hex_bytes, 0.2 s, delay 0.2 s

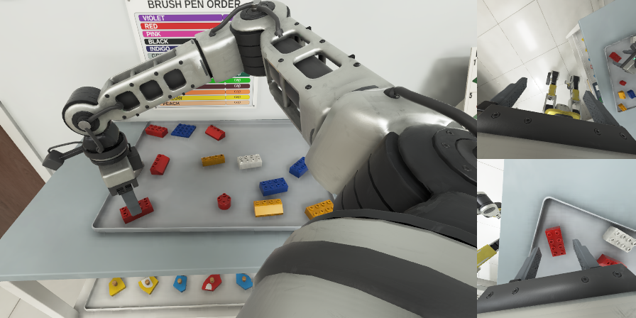R -232 389 325, 0 100 0, -55 0 84, 62. L -359 57 -6, 0 100 0, 60 0 80, 110. Base. Head -53 41. Camera 445, 0 65 76, 100 0 0

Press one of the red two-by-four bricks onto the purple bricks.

7FB7F8833800800800B9B800800800800800800000800800800800800
